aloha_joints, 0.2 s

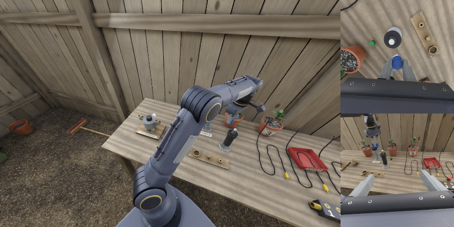R joints 45 -30 -9 125 54 79 71, 299 -285 352, 75 56 -36, 60 -80 1, 110. L joints -26 45 -24 57 -3 84 85, 582 137 233, 0 0 -100, -97 22 0, 24. Torso joints 496. Base. Head 46 43. Camera 30 59 696, 51 53 -68, 72 -70 0
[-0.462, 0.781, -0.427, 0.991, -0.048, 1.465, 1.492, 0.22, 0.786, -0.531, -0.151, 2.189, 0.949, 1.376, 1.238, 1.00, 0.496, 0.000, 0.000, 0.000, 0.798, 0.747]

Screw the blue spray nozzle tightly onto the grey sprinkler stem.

[-0.463, 0.782, -0.429, 0.990, -0.052, 1.465, 1.493, 0.12, 0.786, -0.530, -0.151, 2.189, 0.950, 1.376, 1.238, 1.00, 0.496, 0.000, 0.000, 0.000, 0.797, 0.747]
